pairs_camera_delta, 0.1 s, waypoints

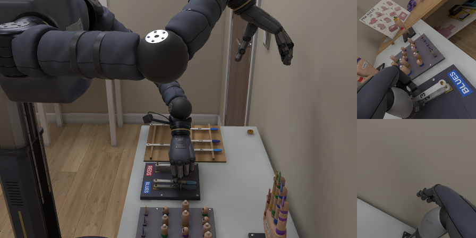R 212 -156 918, 0 89 45, 100 3 -5, 96, tips 15 -12 123, 21 106 124, 4 106 125, -13 107 122, -28 104 102. L -8 187 1101, -1 93 37, -3 -37 93, 2, tips 15 -33 125, 16 -57 125, 7 -44 72, -10 -40 64, -21 -39 58. Camera 699, 0 -89 -45

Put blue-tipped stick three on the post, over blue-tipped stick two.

R: position x=+0 y=+0 z=+0 rotation rx=+0.0 ry=+0.4 rz=+0.2 | L: position x=+0 y=+8 z=+4 rotation rx=+0.1 ry=-0.2 rz=+0.4 grip=-2 thumb thumb_x=+0 thumb_y=-3 thumb_z=+0 index index_x=+0 index_y=+2 index_z=-1 middle middle_x=+0 middle_y=+0 middle_z=+0 ring ring_x=+0 ring_y=+0 ring_z=+0 little little_x=+0 little_y=+0 little_z=+0
